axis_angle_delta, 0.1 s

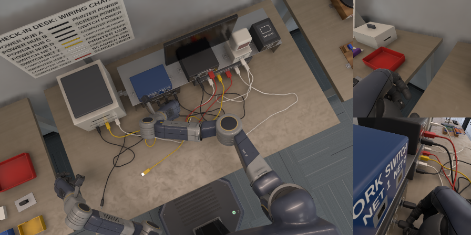R 592 -59 792, 46 -4 -89, -7 -100 0, 0, tips 15 37 124, 16 57 125, 7 45 63, -10 43 55, -22 42 50. L 460 411 874, 37 -28 -88, -61 -79 -1, 13, tips 17 -27 107, 17 -67 108, 6 -43 74, -10 -41 66, -21 -39 60. Base. Camera 302 36 1996, 17 -8 -98, -42 -91 0

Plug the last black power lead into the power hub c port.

right position: 0.8 -0.1 -0.2; rotation: 0.07 -0.98 0.17 0.4; thumb: 0.8 3.2 -1.6; index: 0.7 -3.2 -1.8; middle: 0.0 0.0 0.0; ring: 0.0 0.0 -0.1; little: 0.0 0.0 0.0
left position: 0.1 0.0 0.0; rotation: -0.52 0.85 -0.04 0.1; thumb: 0.0 0.0 0.1; index: 0.0 0.0 0.0; middle: 0.0 0.0 0.0; ring: 0.0 0.0 0.0; little: 0.0 0.0 -0.1
base: 0.0 0.0 0.0
